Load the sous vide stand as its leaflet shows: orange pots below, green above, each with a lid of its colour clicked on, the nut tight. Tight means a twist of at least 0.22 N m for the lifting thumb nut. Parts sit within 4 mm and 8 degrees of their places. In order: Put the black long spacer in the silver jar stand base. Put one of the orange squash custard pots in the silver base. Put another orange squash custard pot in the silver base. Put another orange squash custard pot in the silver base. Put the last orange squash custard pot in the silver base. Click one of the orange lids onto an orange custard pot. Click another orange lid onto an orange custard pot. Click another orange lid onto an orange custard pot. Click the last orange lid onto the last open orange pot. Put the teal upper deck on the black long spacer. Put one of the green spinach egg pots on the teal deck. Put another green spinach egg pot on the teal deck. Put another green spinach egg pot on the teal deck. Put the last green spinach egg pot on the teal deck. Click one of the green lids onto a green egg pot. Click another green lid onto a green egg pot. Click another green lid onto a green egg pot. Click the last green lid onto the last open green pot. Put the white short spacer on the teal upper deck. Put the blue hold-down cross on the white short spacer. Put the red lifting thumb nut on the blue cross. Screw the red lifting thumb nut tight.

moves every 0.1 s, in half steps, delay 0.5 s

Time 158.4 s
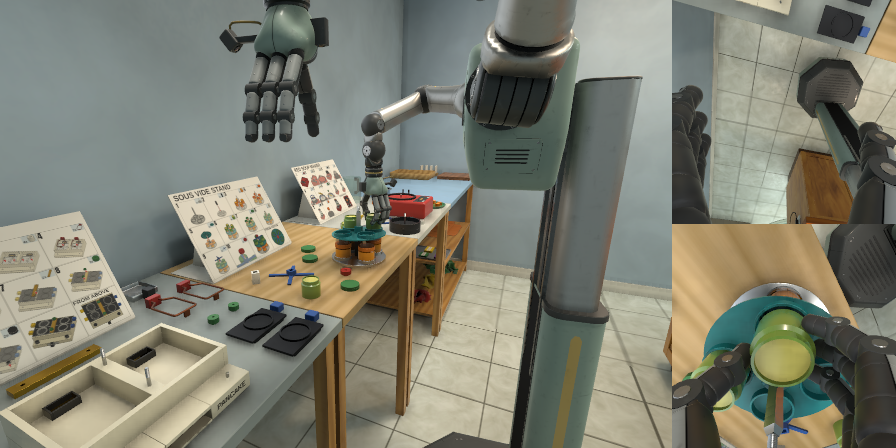C516 R533586556501600501556500417048t500466645i523523647m500532647r477521647e583485598 L485504381499600500531500595126t500576645i523426647m500426647r477426647e553427346

R503502499t500512498i500494499m500494499r500495499
Rt500504500i500498500m500498500r500498500
Rt500499500i500501500m500501500r500501500
hold
Ri500501500m500501500r500501500
Rt500499500i500501500m500501500r500502500
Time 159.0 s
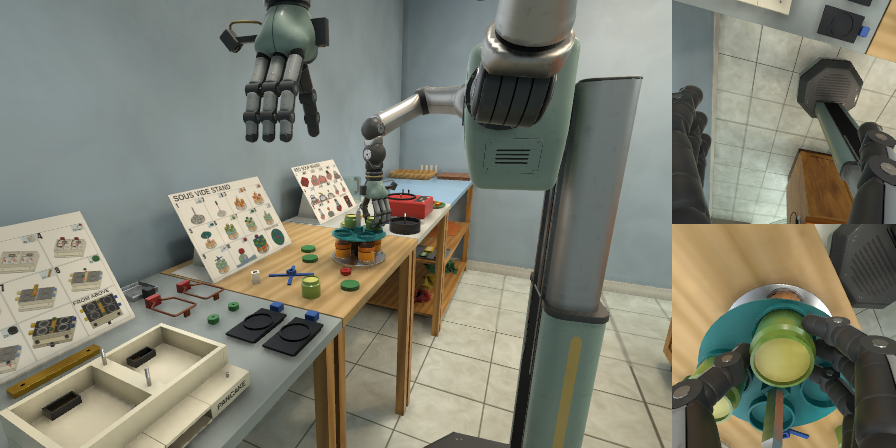C516 R533588556501600501556501417049t500466645i523524647m500532646r477521647e583486598 L485504381499600500531500595126t500576645i523426647m500426647r477426647e553427346

Rt500498500i500503500m500503500r500504500
Rt500493500i500510500m500507500r500510500
Rt500489500i500516500m500510500r500515500
Rm500507500r500515500
Rt500496500
Rt500501500m500499500
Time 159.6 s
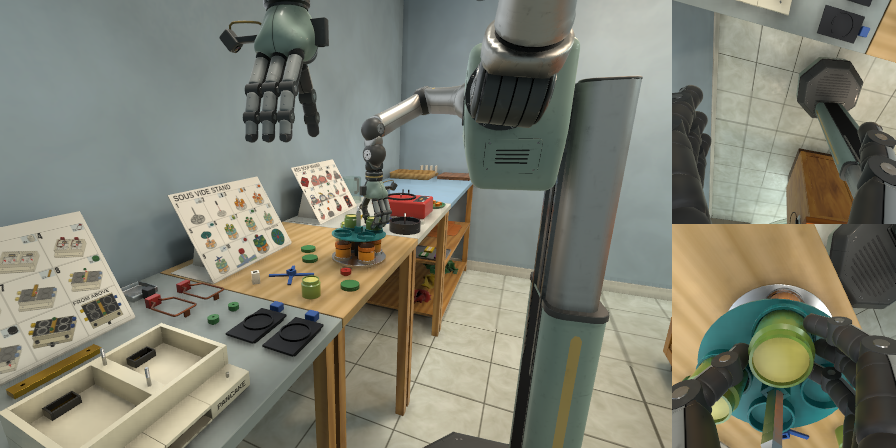C516 R533588556501600502556501417053t500463645i523526647m500534646r477523647e583486598 L485504381499600500531500595126t500576645i523426647m500426647r477426647e553427346

R502494501t500503500i500501500m500499500
R502472501t500503500
R498448499498502499500
R483430494498506499500e492460494
R461432485500512500500t500501500e463444481
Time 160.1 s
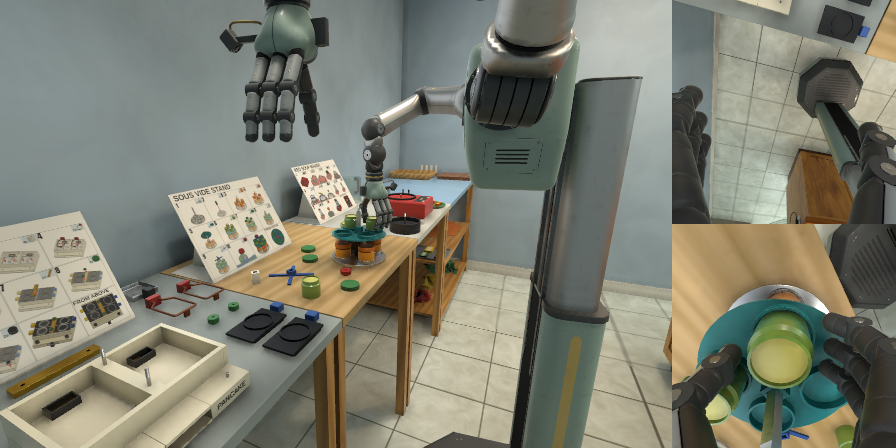C516 R533588555501600502556501417070t500454645i523541647m500542647r477540647e583486598 L485504381499600500531500595126t500576645i523426647m500426647r477426647e553427346

R425468466500518500500e421458466
R397510450498522499500e389490453
R397532430498526499500e380508441
R408536415500528500500e386516433
R425536401501528503500e392528425
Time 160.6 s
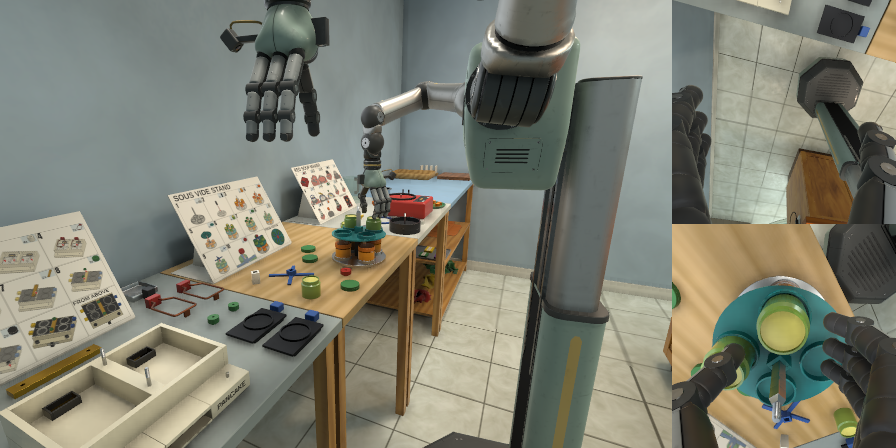C516 R529575554501600501552500414067t500456645i523541647m500541647r477540647e581477596 L485504381499600500531500595126t500576645i523426647m500426647r477426647e553427346

R439536390499528502500e406532425
R450536387499528502500e416534422
R455536385499528502500e423536414
R458538384499528502500e430538408
R459538383499528502500
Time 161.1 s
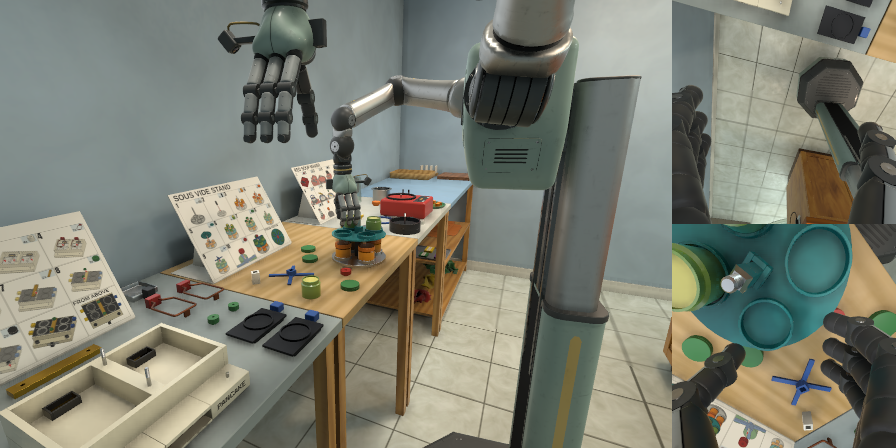C516 R503582535502600501529500404067t500457645i523541647m500541647r477540647e550479579 L484504381500600500531500595126t500576645i523426647m500426647r477426647e553427346

R460536385499526502500
R463534392499524502500
R472526414499520502500
R482518442501516503500
R490508470
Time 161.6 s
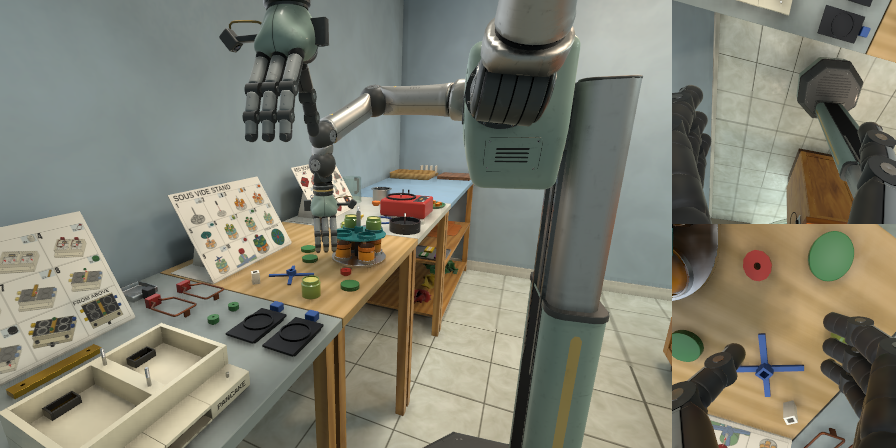C516 R489593502501600500503500400067t500457645i523541647m500541647r477540647e530489554 L485504381499600500531500595126t500576645i523426647m500426647r477426647e553426346

hold
hold
R504498502
hold
hold
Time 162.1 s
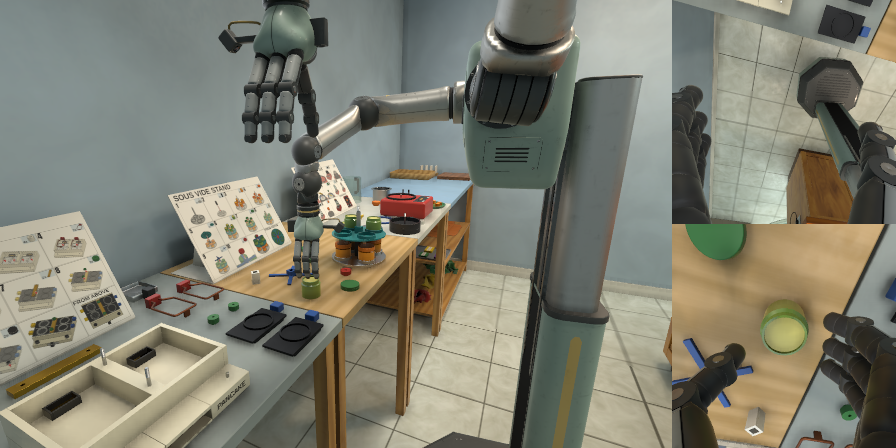C516 R482599482501600501486501401067t500457645i523541647m500541647r477540647e522497534 L485504381499600500531500595126t500576645i523426647m500426647r477426647e553426346

hold
R505498503
hold
hold
R502498501
